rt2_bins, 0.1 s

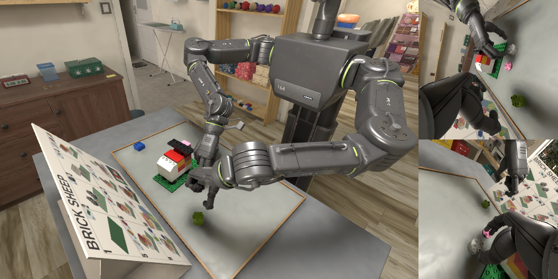R 545 -8 59, 1 0 -100, 90 43 0, 44, tips 13 11 105, 20 68 105, 5 68 105, -8 34 56, -17 33 50. L 667 98 106, 42 -6 -90, 14 99 0, 27, tips 13 -12 91, 13 -67 91, 6 -36 62, -8 -34 55, -18 -33 50. Base. Camera 864 376 535, -52 -62 -59, -77 63 1

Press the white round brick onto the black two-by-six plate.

0 128 128 127 128 128 128 116 128 128 128 128 128 128 128 128 128 128 128 128 128 128 128 128 128 128 128 128 128 169 128 128 128 128 128 128 128 128 128 128 128 128 128 128 128 128 128 128
